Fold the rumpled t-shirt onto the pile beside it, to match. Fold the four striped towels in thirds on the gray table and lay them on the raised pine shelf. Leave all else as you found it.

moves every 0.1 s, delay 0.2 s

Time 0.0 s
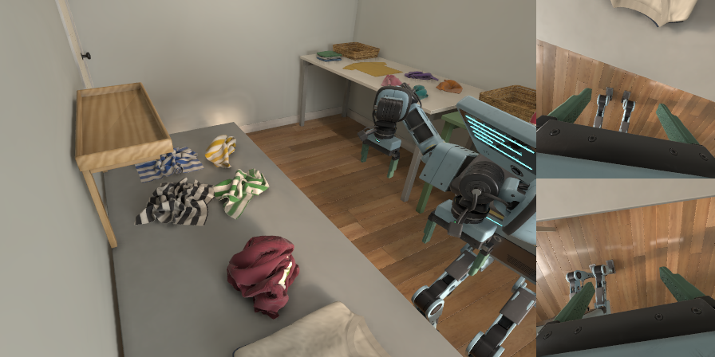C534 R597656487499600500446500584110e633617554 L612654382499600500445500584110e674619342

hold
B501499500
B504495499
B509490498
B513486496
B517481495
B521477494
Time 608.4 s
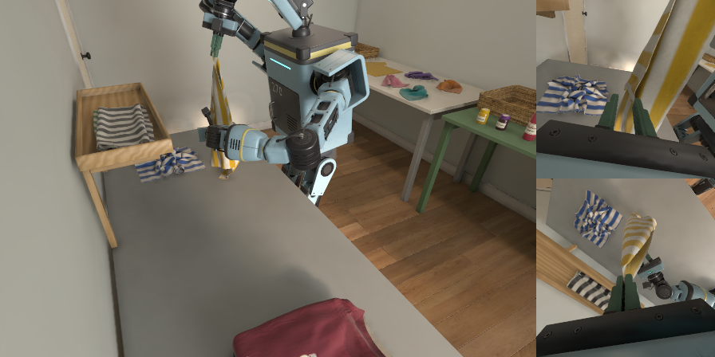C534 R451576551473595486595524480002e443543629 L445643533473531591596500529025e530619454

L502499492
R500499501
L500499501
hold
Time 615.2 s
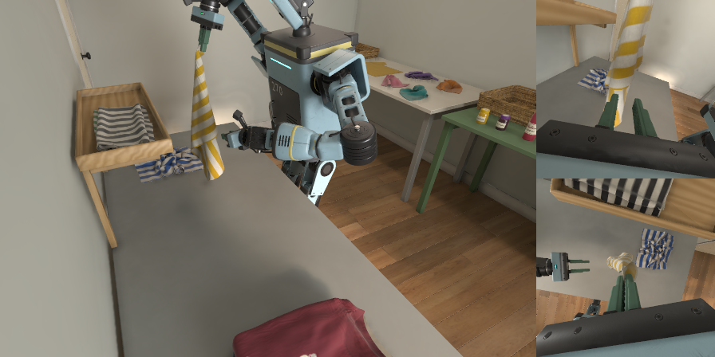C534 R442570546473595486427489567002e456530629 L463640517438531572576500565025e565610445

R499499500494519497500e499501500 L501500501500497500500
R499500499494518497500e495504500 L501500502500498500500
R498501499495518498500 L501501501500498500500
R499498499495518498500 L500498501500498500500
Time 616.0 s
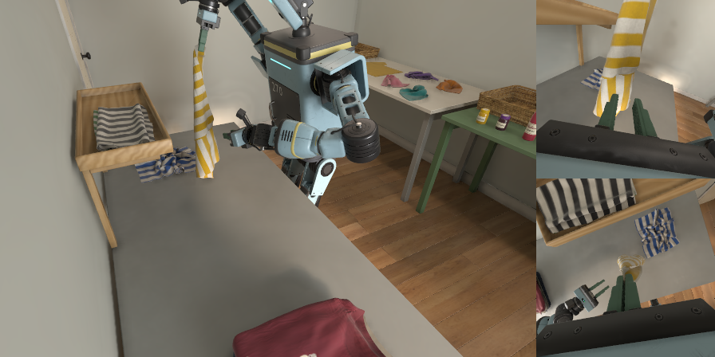C534 R441570545472595486473506596002e457529629 L464640518433531568571500570025e566607444

R498500500495519497500 L500500501500498500500
R499499499495519498500 L500500501500498500500
R500500499495517498500 L500500500500498500500
R499500499495515498500 L499500500500498500500
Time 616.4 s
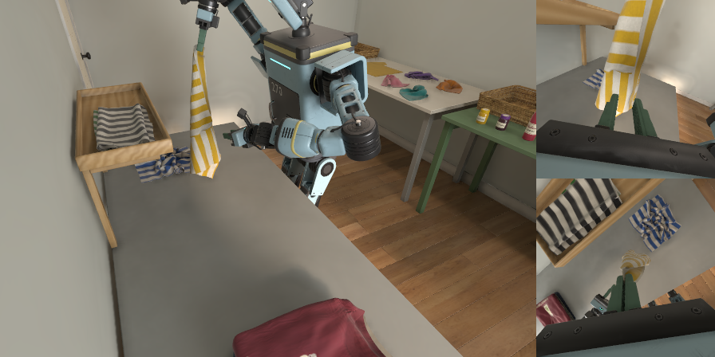C534 R440570545472595486501515599002e457529628 L464640518431531566569500572025e566605444

R498501500495515498500e496503500 L499500501
R499500500495515498500 L499500501499499500500
R499501500496515498500 L499501501500499500500
R500499500496515498500 L499499501500499500500
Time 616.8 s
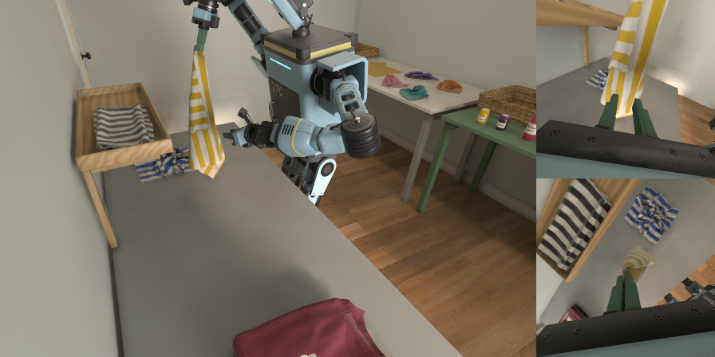C534 R440570545473595485524521595002e456530629 L464640518430531564567500574025e565603443

R500501499496515498500 L500501501500498500500
R499501499495516498500 L499500501
R498501500495516498500e498501499 L498500501500499500500
R499500500495515498500e496503500 L498500501500499500500
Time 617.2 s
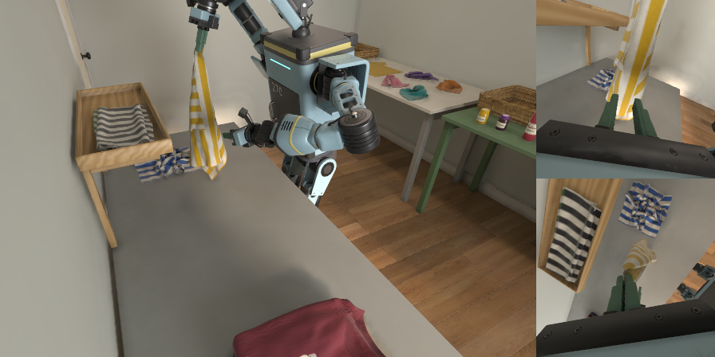C534 R440570545472595486545526585002e458529628 L463640519428531563566500575025e563599443

R499500499496515498500 L499500501500499500500
R499503500496515498500 L499502502500498499500
R501500500495515498500 L498499502
R500500501495515498500 L498499502
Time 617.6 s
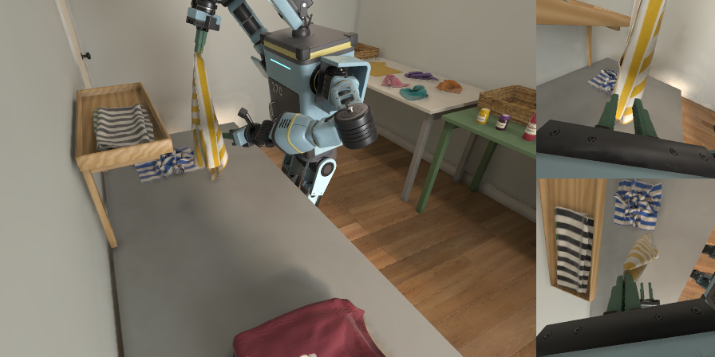C534 R439571545472595486564529571002e457529628 L463640519427531561564499577025e559594443

R499502500497512498500 L498501503500499500500
R500503499498508499500 L496500503
R500504500498507499500 L493500505
R500505501498506499500 L491500507
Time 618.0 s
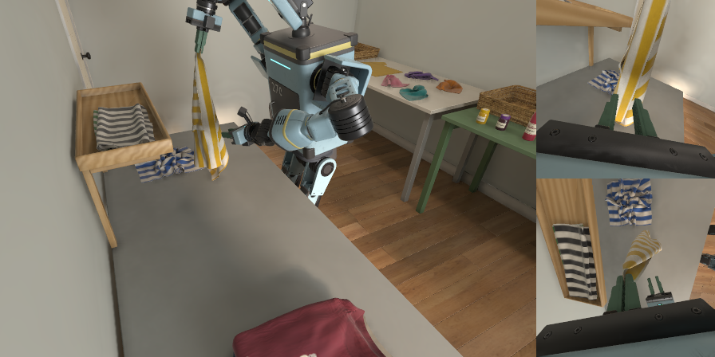C534 R439571545473595486576531557002e458529628 L461640521426531560563500578025e555589444

R500506500498506499500 L489498508
R500506500498507499500 L488499508
R501507500498507499500 L488499509
R501507500498506500500 L488498509
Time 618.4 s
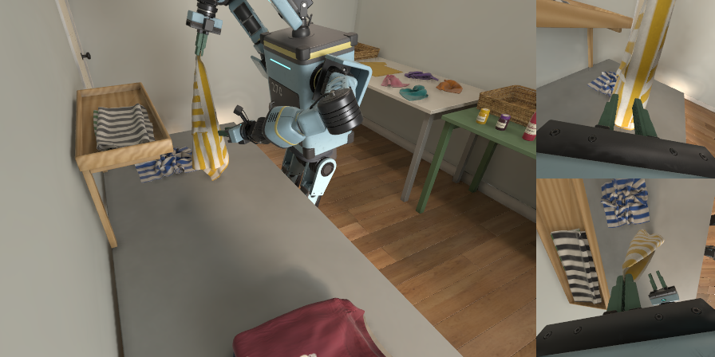C534 R439574545473595486582531548002e458529628 L457639524426531560563500578025e547586445

R500504500499504500500 L492499506
hold
R500500500
L501500499
